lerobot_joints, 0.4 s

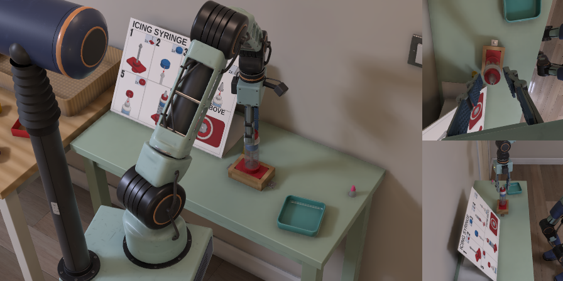R joints 31 31 26 106 -18 47 -90, 500 -89 954, 0 0 -100, -100 -7 0, 49. Torso joints 381. Base. Camera -867 -442 2191, 70 24 -67, 29 -95 -3
{"j1.pos": 31.0, "j2.pos": 31.1, "j3.pos": 25.8, "j4.pos": 105.7, "j5.pos": -18.1, "j6.pos": 46.9, "j7.pos": -90.0, "grip.pos": 36, "t1.pos": 380.5, "forward.pos": 0.0, "left.pos": 0.0, "turn_left.pos": 0.0}

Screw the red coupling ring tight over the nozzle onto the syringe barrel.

{"j1.pos": 39.2, "j2.pos": 34.1, "j3.pos": 36.9, "j4.pos": 105.4, "j5.pos": -26.5, "j6.pos": 49.4, "j7.pos": -131.6, "grip.pos": 36, "t1.pos": 380.5, "forward.pos": -0.1, "left.pos": 0.0, "turn_left.pos": 0.0}
